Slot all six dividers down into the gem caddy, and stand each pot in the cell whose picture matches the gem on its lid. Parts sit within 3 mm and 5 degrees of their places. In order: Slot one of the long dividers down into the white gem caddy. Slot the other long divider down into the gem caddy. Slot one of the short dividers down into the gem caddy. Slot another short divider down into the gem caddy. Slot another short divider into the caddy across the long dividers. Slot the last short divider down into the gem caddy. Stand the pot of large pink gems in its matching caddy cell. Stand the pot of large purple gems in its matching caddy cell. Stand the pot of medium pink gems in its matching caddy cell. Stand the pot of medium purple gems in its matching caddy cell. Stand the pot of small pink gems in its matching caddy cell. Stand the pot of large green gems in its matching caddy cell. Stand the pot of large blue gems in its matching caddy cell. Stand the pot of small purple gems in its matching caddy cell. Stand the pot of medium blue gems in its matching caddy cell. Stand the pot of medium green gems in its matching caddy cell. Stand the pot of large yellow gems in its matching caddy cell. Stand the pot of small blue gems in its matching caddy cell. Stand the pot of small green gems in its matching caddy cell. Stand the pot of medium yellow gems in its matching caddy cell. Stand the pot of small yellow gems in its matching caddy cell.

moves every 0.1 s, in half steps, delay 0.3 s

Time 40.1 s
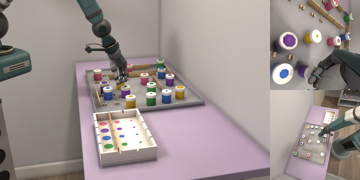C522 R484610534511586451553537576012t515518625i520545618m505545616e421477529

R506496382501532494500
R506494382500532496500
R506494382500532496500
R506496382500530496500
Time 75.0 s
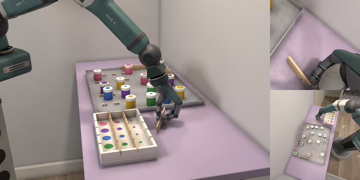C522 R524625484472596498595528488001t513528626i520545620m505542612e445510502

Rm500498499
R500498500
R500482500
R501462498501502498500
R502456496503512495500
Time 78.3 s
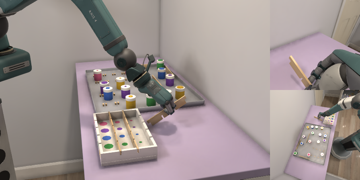C522 R529618482535586538557512419001t513528626i520547620m505542613e440502500

R510518503
R504492502
R498464499
R486438497
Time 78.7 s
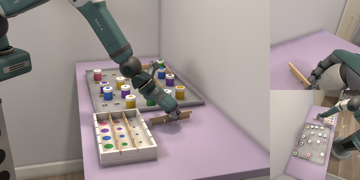C522 R533623483535586538558512419001t513528626i520547620m505542613e443507500

R472430493499500502500
R447438489500502504500
R425456486499502506500
R409476482498504508500
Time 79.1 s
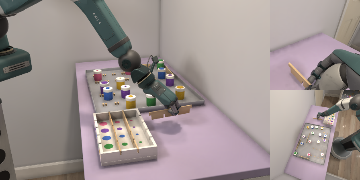C522 R530613483535586538558512419001t513528626i520547620m505542613e438499501

R401492480499504511500
R395502479499504511500
R395504479499506511500
R400506479500506509500
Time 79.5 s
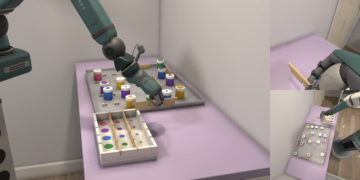C522 R513607479532588536555514418001t513528626i520547620m505542613e429487500

R409504479500506509500
R426504485499504506500
R448502487500504504500
R472502493500502504500
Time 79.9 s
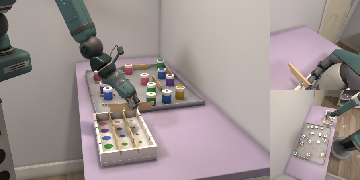C522 R493608475528590534550516415001t513528626i520547620m505542613e421481498

hold
hold
hold
R500504500497498496500
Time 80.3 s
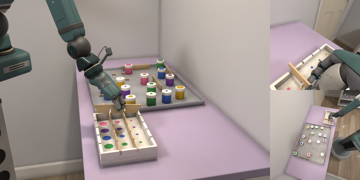C522 R485608473527590533549517414001t513528626i520547620m505542613e418479497

R500508500493498492500
R499512502492498489500
R497514501493498492500
R497510501496498495500
hold
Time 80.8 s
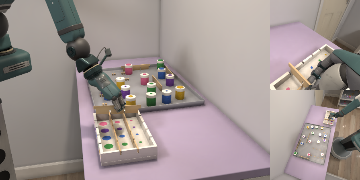C522 R486609473530590531550513415001t513528626i520547620m505542613e419480496

hold
R502508501
R504514502499500497500
R504518502
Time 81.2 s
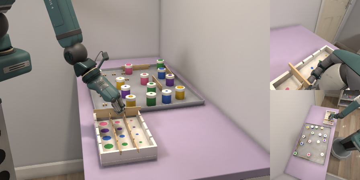C522 R485611473532590529552509415001t513528626i520547620m505542613e420481496

R500518500
R500516500
R500516500
R500518500
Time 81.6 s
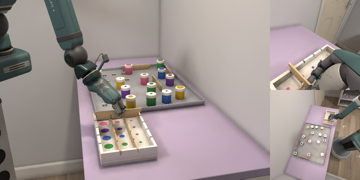C522 R486614473533590529552509415001t513528626i520547620m505542613e423484495

R500518500
R500518500
R498516499
R498510499
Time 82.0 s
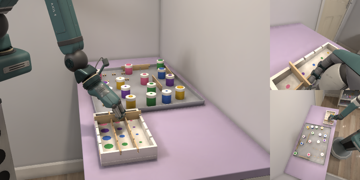C522 R486617473533590529552508415001t513528626i520547620m505542613e425486494

Ri500498499m500500499
hold
hold
Rt502498500i500497499m500499499
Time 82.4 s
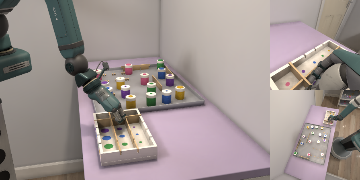C522 R486620473533590529552508415001t513528626i520547620m505542613e426488493

Rt505498499i500497498m500498498
Rt506498500i500496498m500499499
Rt504497500
Rt499495500m500500501
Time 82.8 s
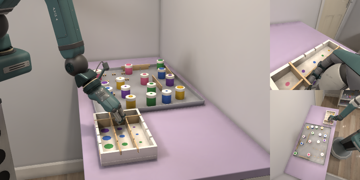C522 R486620473533590529552508415002t514527626i521546620m505542612e426488493

Rt497495500i499498499
Rt496495500i500499500
Rt497495500
Rt498495500i500500499
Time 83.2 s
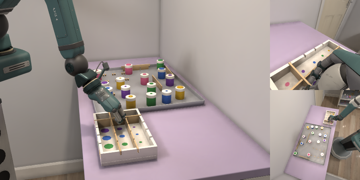C522 R486620473533590529552508415005t518523626i521544619m505541612e426488493

Rt499495500i500501500
Rt499495500
Rt499495499m500501499
hold
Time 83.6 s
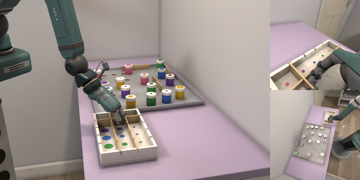C522 R486620473533590529552508415011t515517626i521545619m505541612e426488493

R502494496t500496499i499499499
R503484495t499494499i499498499
R506464506499496502500t499494499m500500501
R512450525497490501500t500501500i500499500
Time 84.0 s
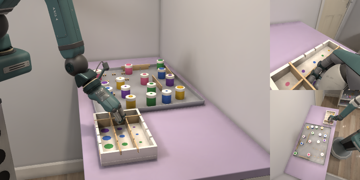C522 R486620473533590529552508415017t514512625i521546620m505542611e426488493

R525460557495480502500t501505501i500500501
R539480587495470502500t501506500
R548492604493466501500t501506500i500501500
R550492608493464501500t501505500
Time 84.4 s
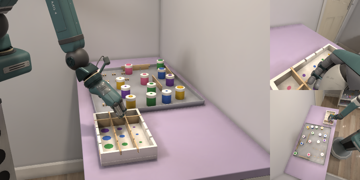C522 R487612476531590529555507417020t513508624i520544619m505542612e422482498

R549490609491464500500
R548490611491464500500t500503500
R547492613494466499500
R548492611494466499500t500501500
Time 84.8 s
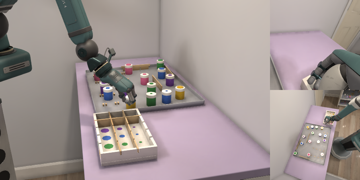C522 R496610496523592530573504432013t514516625i520545619m505542612e425482508

R547492610492468498500
R547492610492468498500t500501500
R546490612492468498500
R546490612492468498500
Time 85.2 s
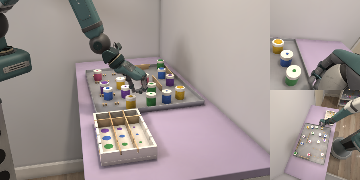C522 R505609517516594529588500452011t515517625i520545619m505542612e428483517

R546492612493470496500
R547492610493472496500
R545492609493472496500
R545490609493472496500
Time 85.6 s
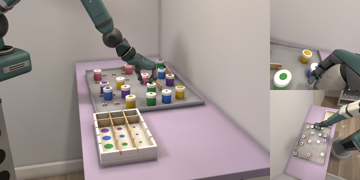C522 R515607539511596527596497473011t515518625i520545619m505542612e431486527

R545492609493474496500
R545492609493474496500
R545492609494474494500
R545490609492476493500
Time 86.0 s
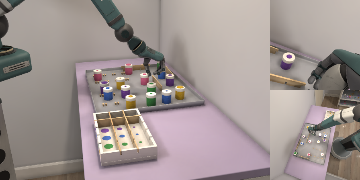C522 R524605560508597523600493493011t515518625i520545619m505542612e434492536

R544490606494476494500
R544492606494478494500
R544492606494478494500
R544494606494478494500
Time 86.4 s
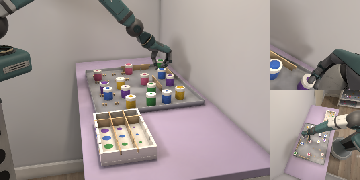C522 R533604582507598519599491511011t515518625i520545619m505542612e438500545

R541502600495480493500
R536516588495482493500
R524530559496488495500
R511538529
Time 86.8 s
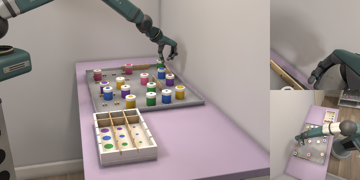C522 R542602603508599515596489527011t515518625i520545619m505542612e441514554

R504526509
R501510503
R500502500501500498500
hold
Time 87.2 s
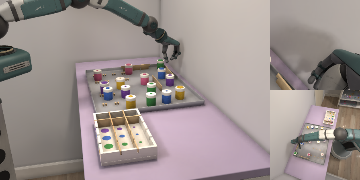C522 R546608614508599513593488534011t515518625i520545619m505542612e444526558

hold
hold
hold
R500516500
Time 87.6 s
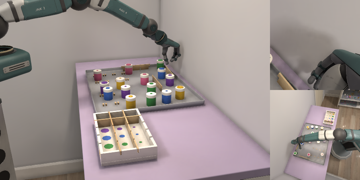C522 R547609614509599514593487534011t515518625i520545619m505542612e444526558

R500532500
R500544500
R500540500
R500536500
R500528500
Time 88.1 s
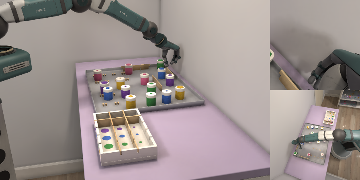C522 R547614614509599513593487534011t515518625i520545619m505542612e444529558

R498522499
R494514499
hold
R498502499
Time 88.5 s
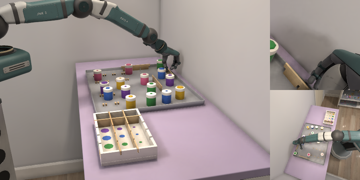C522 R546620614509599514593487534011t515518625i520545619m505542612e445534559

hold
hold
hold
Rt499504500
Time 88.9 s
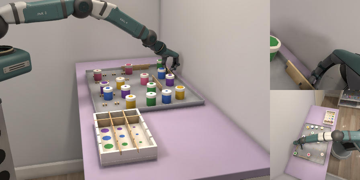C522 R546621614509599514593487534011t515518625i520545619m505542612e445534559

Rt497502501
hold
Rt499502501
Rt500504500
Rt501506500
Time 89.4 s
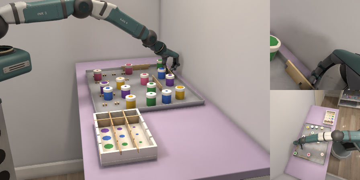C522 R546621614509599514593487534009t512520625i520545619m505542612e445534559

Rt501506500
Rt501505500
Rt501506499
Rt501507499
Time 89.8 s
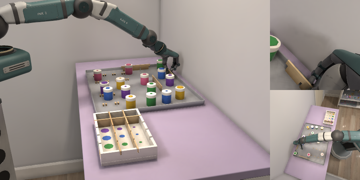C522 R546621614509599514593487534004t513525626i520545619m505542612e445534559

Rt501507499m500499500
Rt501507499m500498499
R500496500t500507499m500497499
R500476500
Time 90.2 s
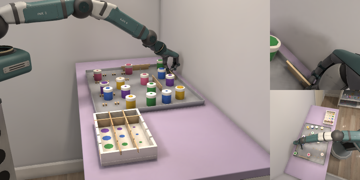C522 R546621614509599514593487534000t514529625i520546619m505543612e445534559

R499452497m500497498
R499430490500502500500m500496497
R497420476501504503500
R495424451500508504500
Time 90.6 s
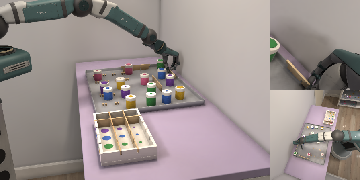C522 R546617614509599514593486534000t514529626i520546620m505542613e444530558

R489438428501512507500
R486464405501516510500
R486486392500520512500
R486502385500520512500
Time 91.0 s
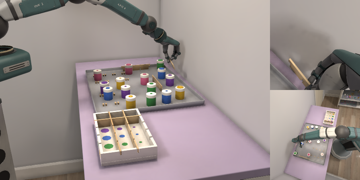C522 R545602605508599514595488529000t514529626i520546620m505542613e442515554

R487508383500522512500
R485510382500522512500
R485508382500522512500
R486508380500522512500
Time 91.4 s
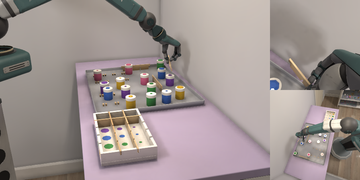C522 R541601582503599514599495515000t514529626i520546620m505542613e441504544

R486508380501524510500
R486510380501524510500
R484508379501524510500
R484510379503524511500
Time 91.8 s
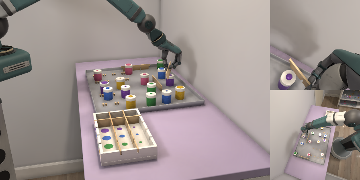C522 R538603559498599515600503498000t514529626i520546620m505542613e440499535

R484508379503526511500
R484508379503526511500
R484508379504526509500
R482510380504526509500
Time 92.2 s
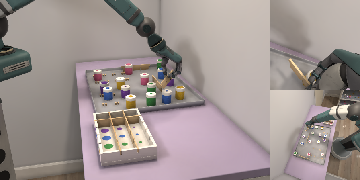C522 R535605535494598518598510481000t514529626i520546620m505542613e440497525

R483510381504526509500
R483512381504526509500
R482520387502524508500
R485538407503520506500
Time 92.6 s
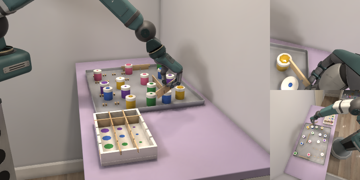C522 R531607512491597522591517463000t514529626i520546620m505542613e439497514

R490556431502514505500
R494566460501508503500
R498562483
R498548495
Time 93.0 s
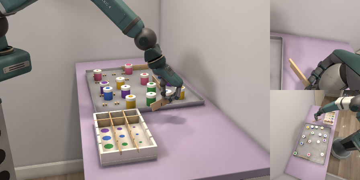C522 R529614493489596526584522451000t514529626i520546620m505542613e441502505

R499532497
R499516497
hold
hold
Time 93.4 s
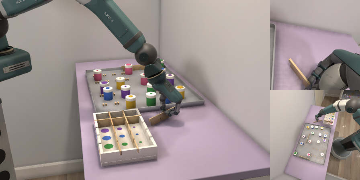C522 R529624491490596526583522450000t514529626i520546620m505542612e444508504

hold
R499484502
R498464499501504498500
R500456496504512493500
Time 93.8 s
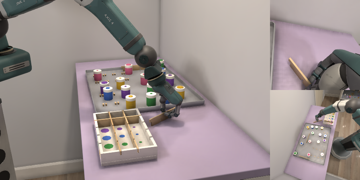C522 R529624491490596526583522450000t515529626i520546620m505541611e444508504

R499464490507522488500
R500478488509528484500
R498488487511530483500
R498492487512530482500
